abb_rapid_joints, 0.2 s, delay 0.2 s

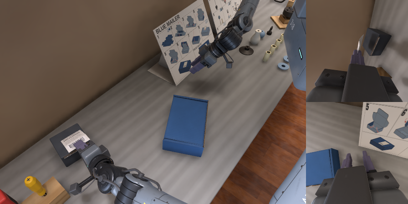R joints 40 71 -100 136 13 -64 81, 342 -247 936, 59 0 -81, 0 -100 0, 36. L joints 27 50 -51 82 -4 6 -38, 650 267 971, 81 -50 -31, -25 19 -95, 0. Torso joints 529. Base. Camera 321 584 1625, 16 -64 -75, -97 -24 -1
T_ROB_R: MoveAbsJ [39.8,71.4,-99.7,135.8,13.2,-63.8,81.3], vmax, fine, tool0;
T_ROB_R: g_MoveTo 35.5;
T_ROB_L: MoveAbsJ [27.3,49.6,-50.6,82.0,-4.5,6.0,-38.5], vmax, fine, tool0;
T_ROB_L: g_MoveTo 0.2;
Set_torso [529.5];
Set_base [0.0,0.0,0.0];

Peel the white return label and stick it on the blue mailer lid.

T_ROB_R: MoveAbsJ [39.8,71.5,-99.7,135.8,13.2,-63.8,81.3], vmax, fine, tool0;
T_ROB_L: MoveAbsJ [17.5,54.3,-49.0,102.0,4.9,-10.3,-38.5], vmax, fine, tool0;
T_ROB_L: g_MoveTo 0.0;
Set_base [0.1,-0.1,0.0];
